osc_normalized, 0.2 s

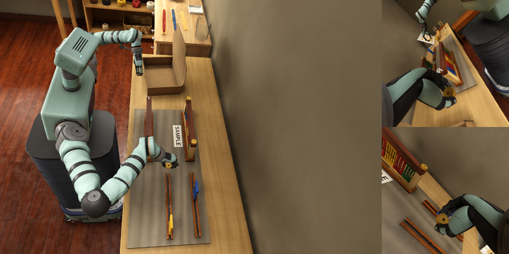R 455 -258 1012, 0 0 -100, 100 0 0, 19, tips 12 23 104, 21 54 105, 5 55 106. L 298 351 1030, 0 0 -100, -35 94 0, 20, tips 13 -22 104, 19 -54 105, 5 -55 104. Base. Camera 353 -841 2058, 17 60 -78, 99 -9 14

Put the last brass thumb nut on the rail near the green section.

[0.000, 0.002, -0.001, 0.000, 0.000, 0.000, 0.91, 0.000, 0.000, 0.000, 0.000, 0.000, 0.000, 0.000, 0.000, 0.000, 0.000, 0.000, 0.000, 0.000, 0.000, 0.000, 0.88, 0.000, 0.000, 0.000, 0.000, 0.000, 0.000, 0.000, 0.000, 0.000, 0.000, 0.000, 0.000]
